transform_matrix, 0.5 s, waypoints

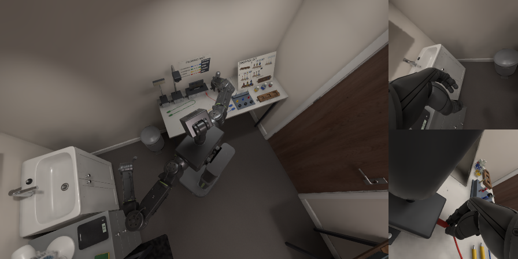R 300 -700 862, 11 13 -99, -67 -72 -17, 0, tips 12 28 105, 20 42 106, 7 40 106, -8 34 50, -18 33 45. L 362 385 1073, -18 -7 -98, -92 -33 19, 26, tips 13 -20 104, 20 -59 105, 5 -59 105, -9 -34 56, -18 -33 50. Base. Camera -112 264 2239, 24 -31 -92, -79 -62 1
right matrix: 0.730 -0.675 0.112 0.300 -0.684 -0.718 0.131 -0.700 -0.008 -0.172 -0.985 0.862; gripper: 0.000; thumb: 0.012 0.028 0.105; index: 0.020 0.042 0.106; middle: 0.007 0.040 0.106; ring: -0.008 0.034 0.050; little: -0.018 0.033 0.045
left matrix: 0.337 -0.924 -0.181 0.362 -0.941 -0.331 -0.067 0.385 0.002 0.193 -0.981 1.073; gripper: 0.026; thumb: 0.013 -0.020 0.104; index: 0.020 -0.059 0.105; middle: 0.005 -0.059 0.105; ring: -0.009 -0.034 0.056; little: -0.018 -0.033 0.050
base: 0.000 0.000 0.000

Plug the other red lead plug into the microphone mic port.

right matrix: 0.753 -0.651 0.099 0.300 -0.658 -0.741 0.136 -0.701 -0.015 -0.167 -0.986 0.862; gripper: 0.015; thumb: 0.013 0.021 0.104; index: 0.021 0.057 0.106; middle: 0.007 0.056 0.106; ring: -0.009 0.033 0.053; little: -0.018 0.033 0.047
left matrix: 0.337 -0.923 -0.183 0.363 -0.941 -0.330 -0.067 0.384 0.001 0.195 -0.981 1.073; little: -0.018 -0.032 0.050
base: 0.000 0.000 0.001
